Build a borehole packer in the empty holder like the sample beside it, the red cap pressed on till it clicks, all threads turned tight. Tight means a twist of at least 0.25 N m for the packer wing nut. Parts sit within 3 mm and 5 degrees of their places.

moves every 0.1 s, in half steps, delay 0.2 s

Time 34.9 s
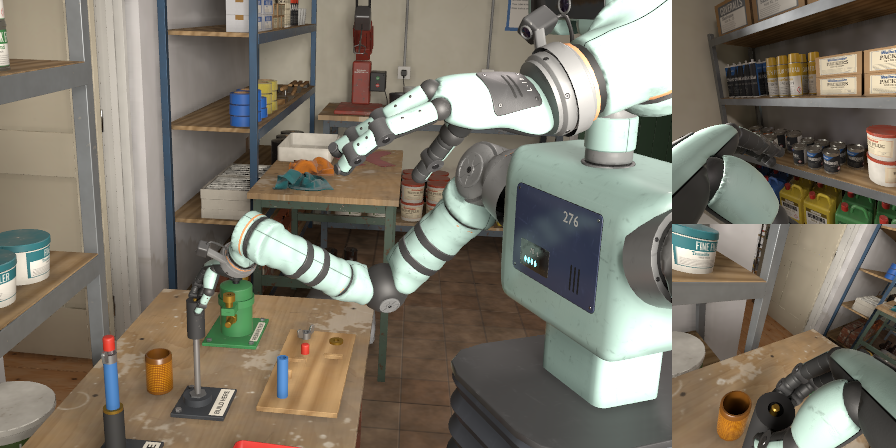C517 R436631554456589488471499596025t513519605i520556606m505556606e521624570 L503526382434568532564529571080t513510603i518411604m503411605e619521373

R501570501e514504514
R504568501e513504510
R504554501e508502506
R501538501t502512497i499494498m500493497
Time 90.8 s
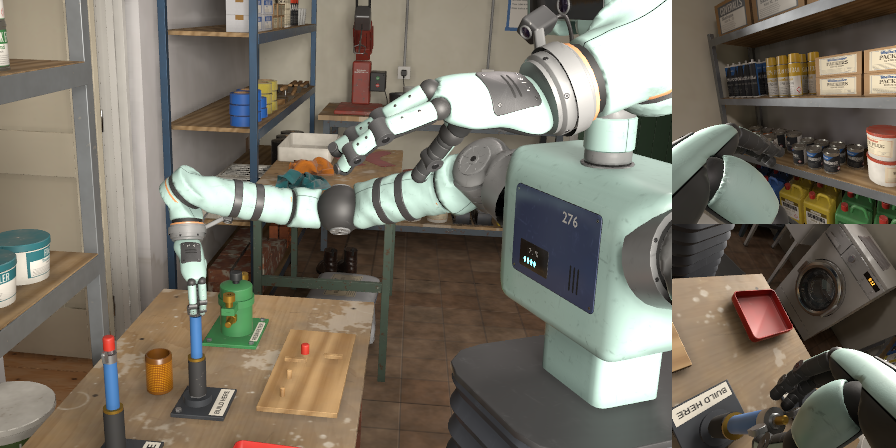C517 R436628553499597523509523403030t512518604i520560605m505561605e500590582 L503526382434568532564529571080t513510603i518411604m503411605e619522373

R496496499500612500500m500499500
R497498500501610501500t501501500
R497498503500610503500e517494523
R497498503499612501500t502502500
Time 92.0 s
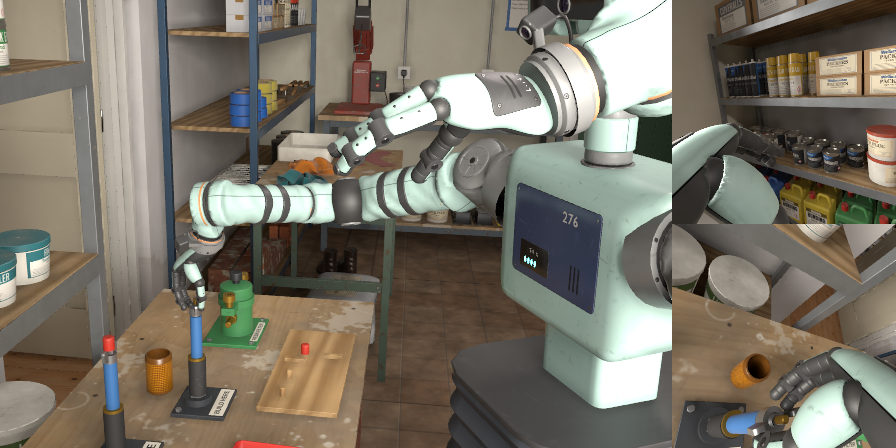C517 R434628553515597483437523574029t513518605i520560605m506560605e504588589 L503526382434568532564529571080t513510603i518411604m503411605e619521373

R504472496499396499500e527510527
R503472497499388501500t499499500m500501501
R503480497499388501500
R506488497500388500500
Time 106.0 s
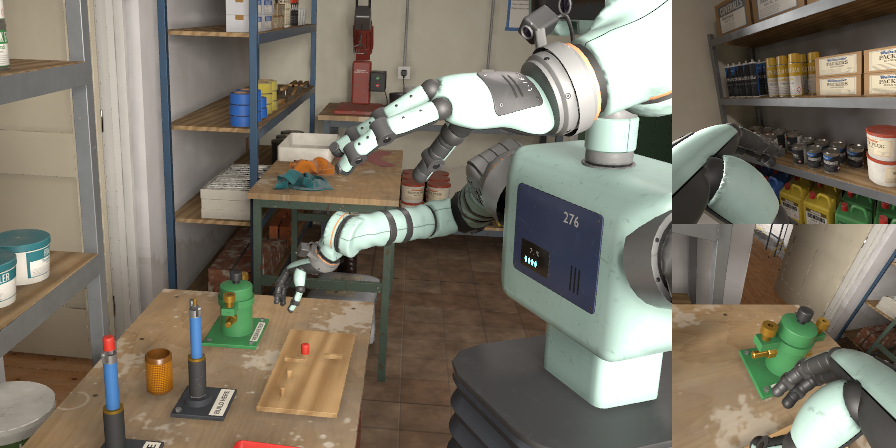C517 R475645595465591478454504589036t513515604i520564605m505564605e567599614 L504526382434568532564529571080t513510603i518411604m503411605e619521373

R533562530501522510500e540534469
R517556514501512504500e518528476
R506542506501506501500e504520484
R501528501
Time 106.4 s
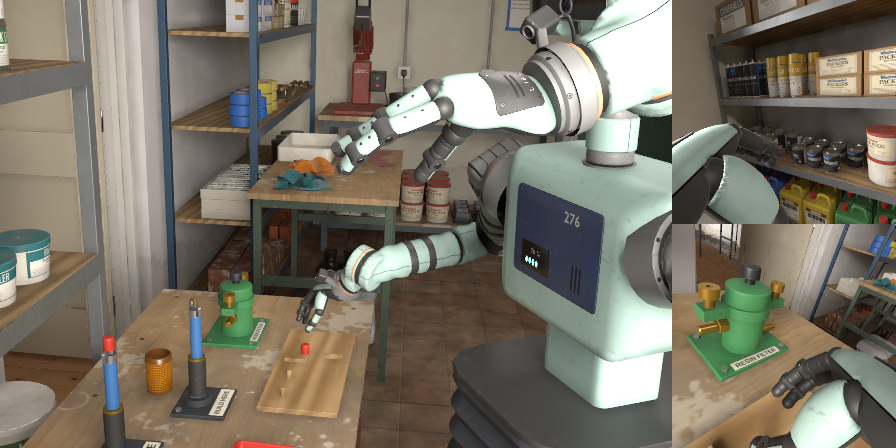C517 R484660603453587486473501596036t513515604i520564605m505564605e581608607 L504526382434568532564529571080t513510603i518411604m503411605e619521373

R500514500
hold
hold
hold
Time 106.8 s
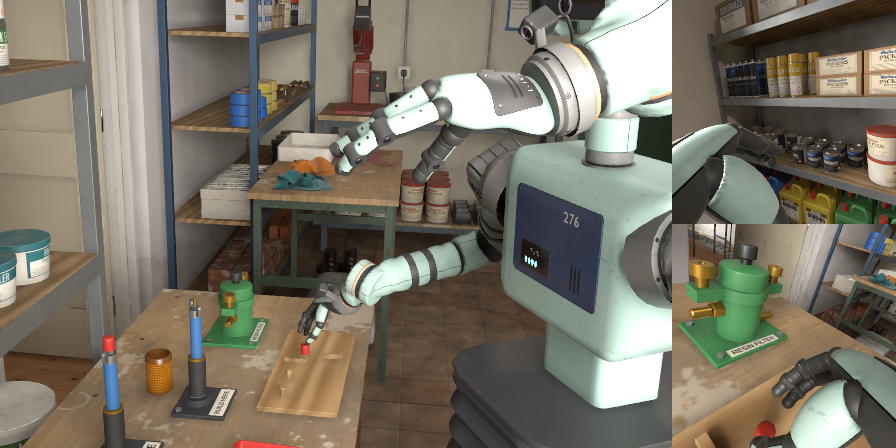C517 R484666604453587487474500597036t513515604i520564605m505564605e581611605 L504526382434568532564529571080t513510603i518411604m503411605e619521373

hold
R500498500
hold
R497498500
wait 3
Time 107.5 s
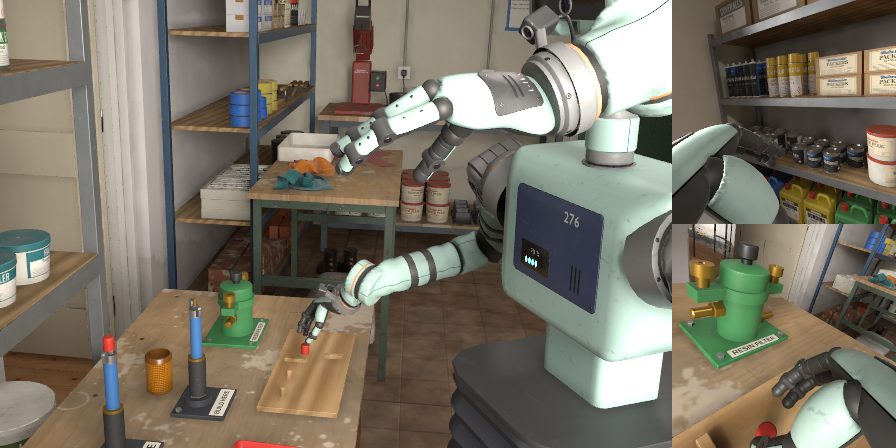C517 R484666604453587487474500597036t513515604i520564605m505564605e581611605 L504526382434568532564529571080t513510603i518411604m503411605e619521373

R503506500t500505500i500495500m500495500
R503516500
R500518500i500495500m500495500
R500518500t500504500i500495500m500495500
R500514500i500495500m500495500
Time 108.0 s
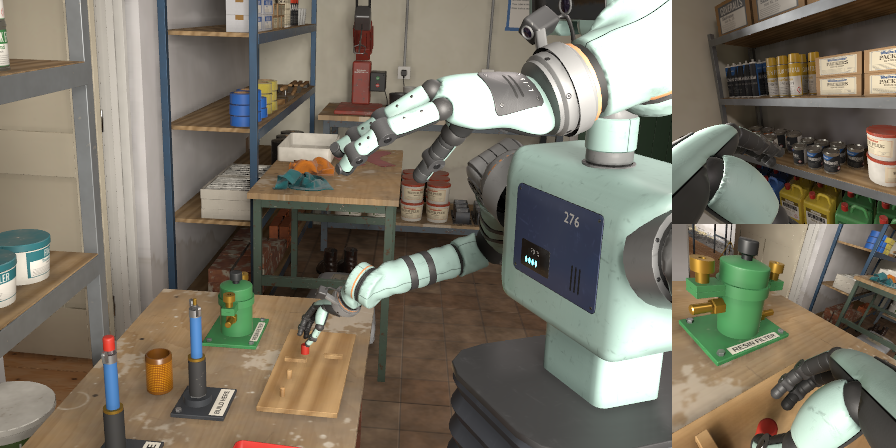C517 R484667604453587487474500597030t513518604i520561605m505560605e581612604 L504526382434568532564529571080t513510603i518411604m503411605e619521373

R500510500t500503500i500495500m500495500
Rt499503500i500495500m500495500
Rt499504500i500495500m500495500
Rt500504500i500495500m500495500
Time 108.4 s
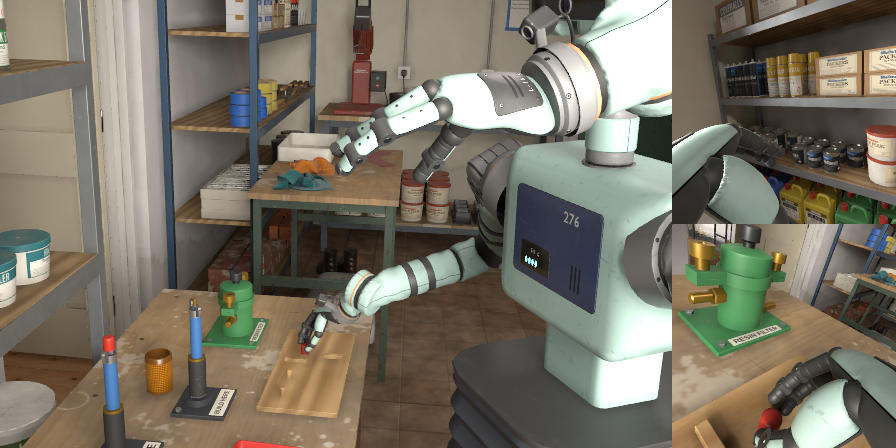C517 R484671604453587487474500597021t513521604i520555605m505555605e580614603 L504526382434568532564529571080t513510603i518411604m503411605e619521373

Rt500504500i500494500m500495500
Rt500499500i500494500m500500499
Rt500503499i499498499m500498499
Rt501508498i499498498m500497498
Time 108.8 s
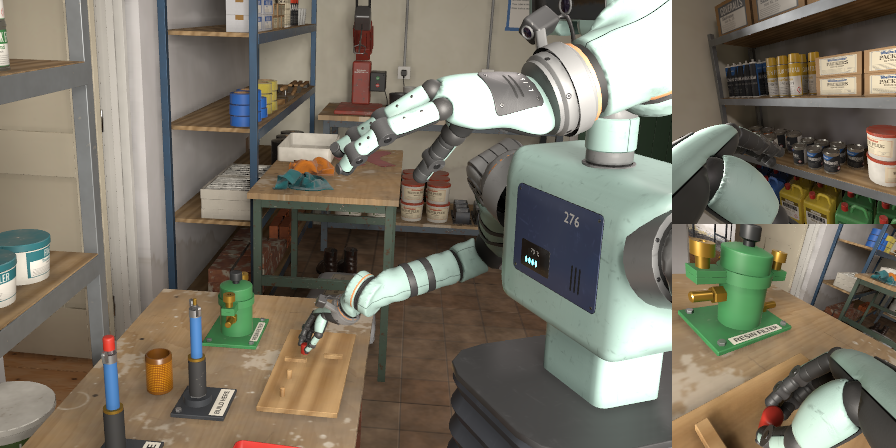C517 R484671604453587487474500597014t513524605i521550606m505550606e580614603 L504526382434568532564529571080t513510603i518411604m503411605e619521373

Rt501512497i498498498m500496498
Rt501509498i499498499m500497499
Ri499497499
Ri499496499m500496499
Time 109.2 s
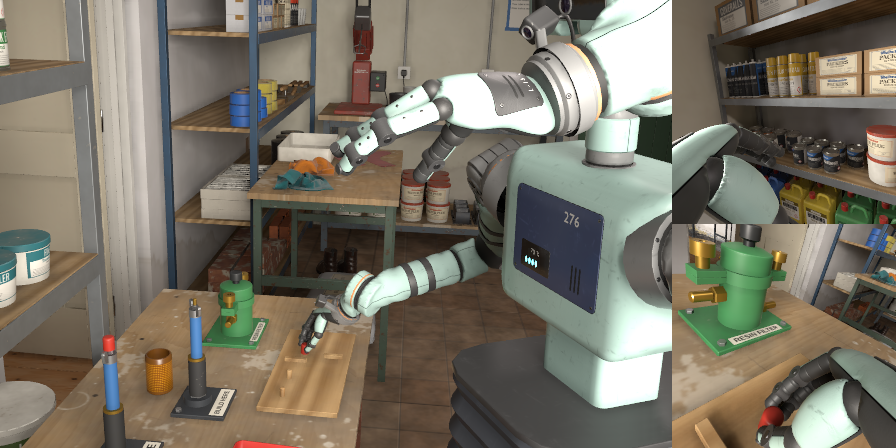C517 R484671604453587487474500597012t513524604i520549605m505549605e580614603 L504526382434568532564529571080t513510603i518411604m503411605e619521373

hold
hold
R500490500t501509498
R499478499500498500500
R491460492500496500500m499495498e497484514
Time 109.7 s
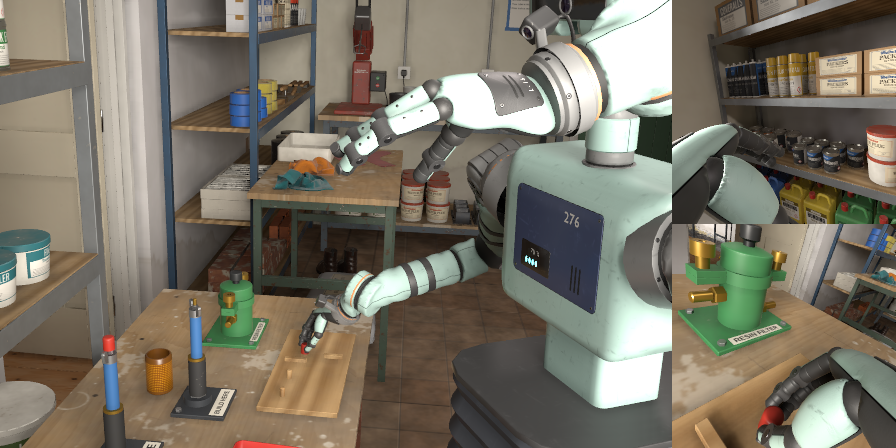C517 R484671604453587487474500597012t513525604i520549605m506549605e580614603 L504526382434568532564529571080t513510603i518411604m503411605e619521373

R483442483500494500500e489482517
R472430472500490500500i500495499e477484517
R460422460500488500500e463488517
R455420452500486500500t500509497i499495498e452490514
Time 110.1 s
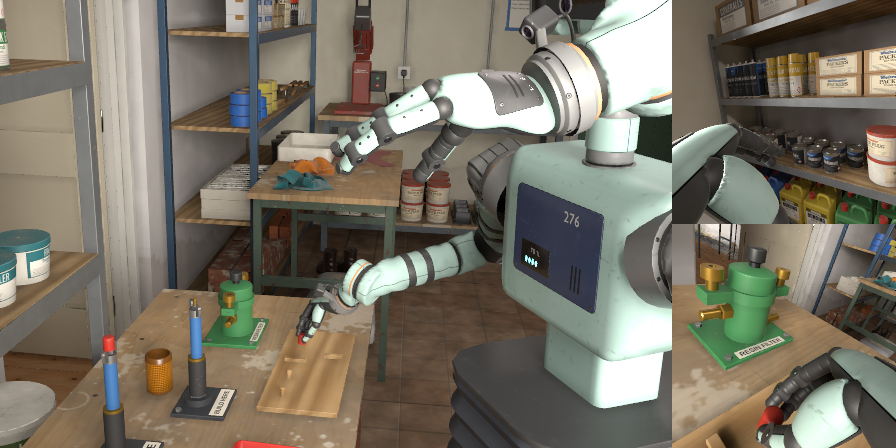C517 R482663602453587486472500596012t513525604i520550605m505549605e579611605 L504526382434568532564529571080t513510603i518411604m503411605e619521373

R450420451500484500500t500510497e445490513
R449422449500482500500i499495498e439490510
R449424449500482500500e434490507
R448426448499482501500e428488504
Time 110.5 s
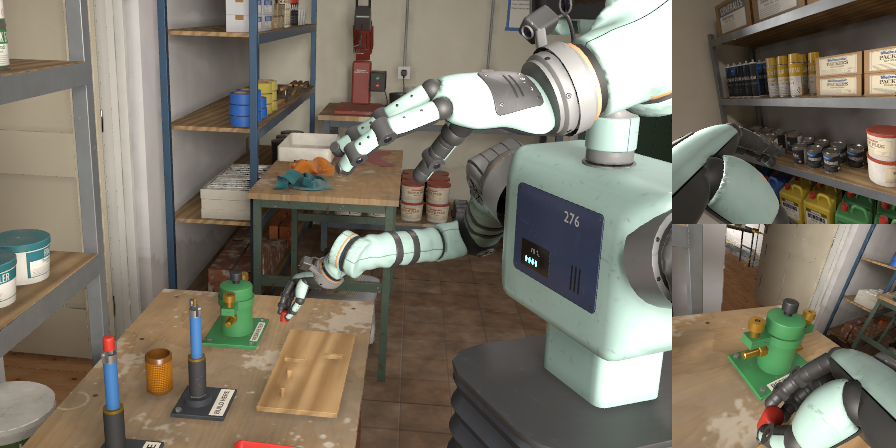C517 R472646592455587481462500592011t512525604i520549605m505549605e569608608 L504526382434568532564529571080t513510603i518411604m503411605e619521373

R446428444499482501500e424486500
R440432441500480500500e417484493
R439436439500480500500e415482489
R438440438499478501500
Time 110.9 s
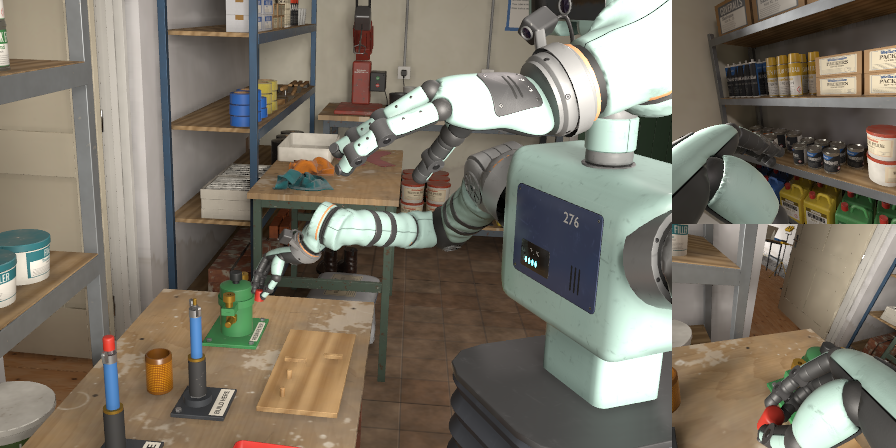C517 R460631580458587475449500586011t512525604i521549605m505549605e553606609 L504526382434568532564529571080t513510603i518411604m503411605e619521373

R438446435499478501500
R436458434500478500500
R440472438500480500500
R455490452499484501500
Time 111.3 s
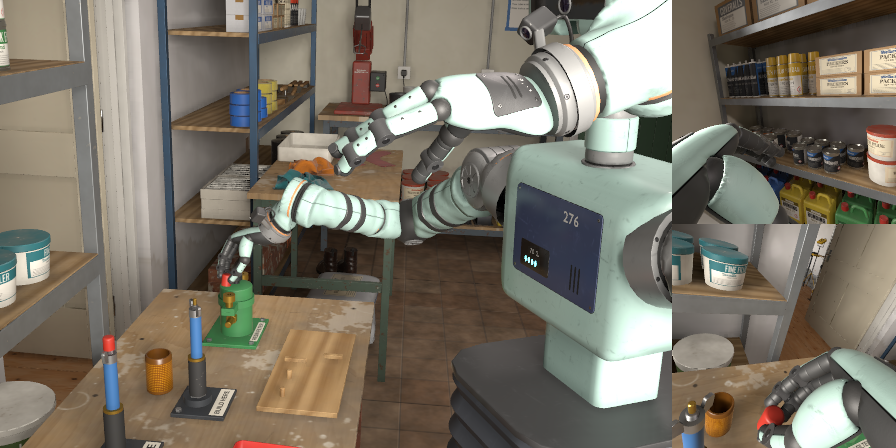C517 R446618565462587469436500577011t512525604i521549605m505549605e534602605 L503526382434568532564529571080t513510603i518411604m503411605e619521373

R472508469499488501500
R489516486
R499514499
R501508501
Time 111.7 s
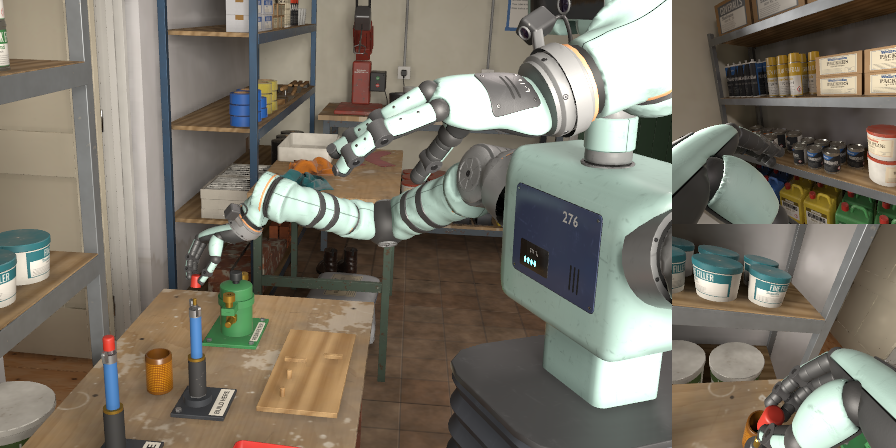C517 R435616554467587465427500569011t512525604i521549605m505549605e523602599 L503526381434568532564529571080t513510603i518411604m503411605e619521373

R503502500
hold
hold
hold
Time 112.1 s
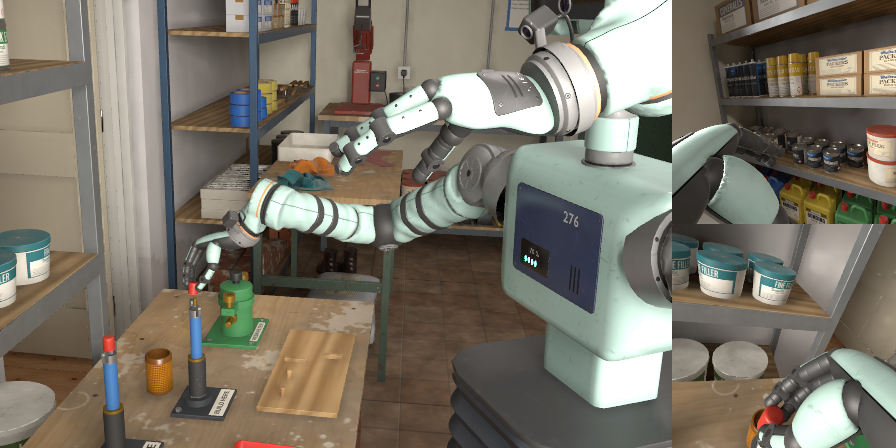C517 R435618554467587464427500568011t512525604i521549605m505549605e523603598 L504526382434568532564529571080t513510603i518411604m503411605e619521373

Rt501510497m500495497
hold
R504498501
hold
hold
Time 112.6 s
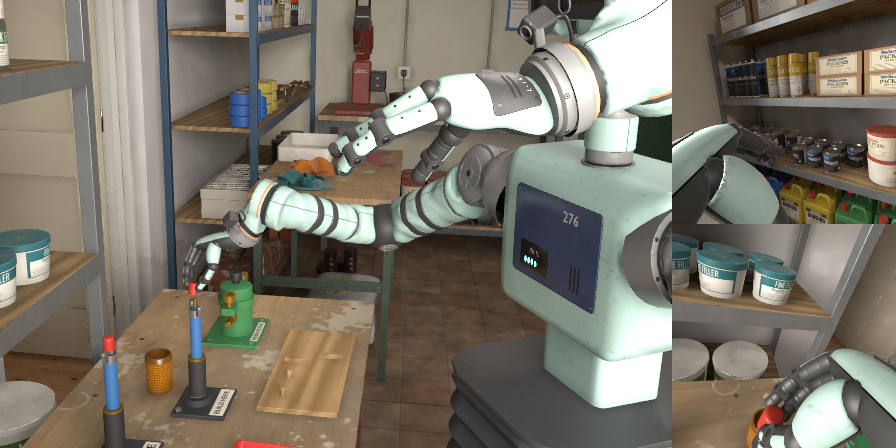C517 R435619554467587464427500568011t512526604i521549605m505549605e523603598 L503526382434568532564529571080t513510603i518411604m503411605e619521373

hold
R503498500506500497500
R503498500511500494500
R501498499513500493500
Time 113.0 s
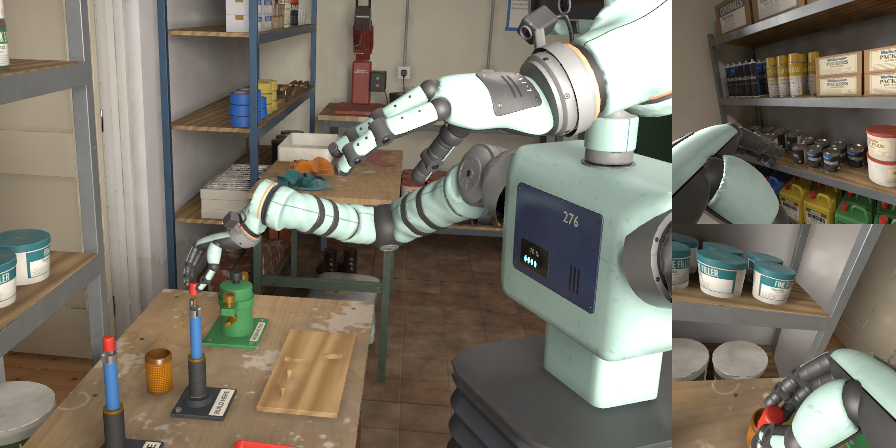C517 R435619554467588465427500568011t512526604i521549605m505549605e523603598 L503526382434568532564529571080t513510603i518411604m503411605e619521373

R501500499511500491500
R501506499507500496500
R503510500
R503510500
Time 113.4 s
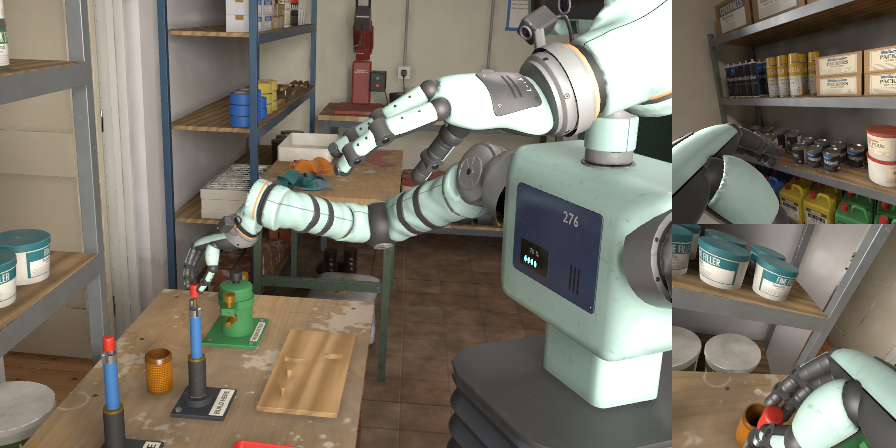C517 R435619554472592473427498568011t512526604i521549605m505549605e520602597 L503526382434568532564529571080t513510603i518411604m503411605e619521373

R503508500
R501508501
R501508501
hold
